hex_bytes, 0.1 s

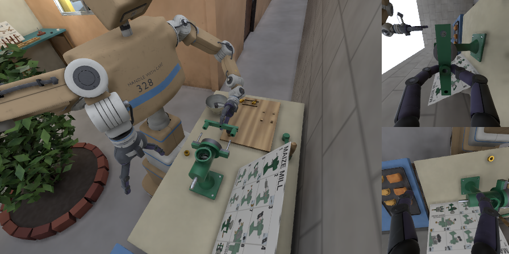R -204 455 277, 0 100 0, 58 0 81, 126, tips 0 -74 146, 0 74 147. L 55 591 561, -44 1 -90, 1 100 0, 17, tips 0 16 145, 0 -17 146. Base. Camera 754, -10 72 69, 99 14 0

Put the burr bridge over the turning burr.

80080080080080080000080080080080080080080080282B800800800FB3800800800800800800800800800
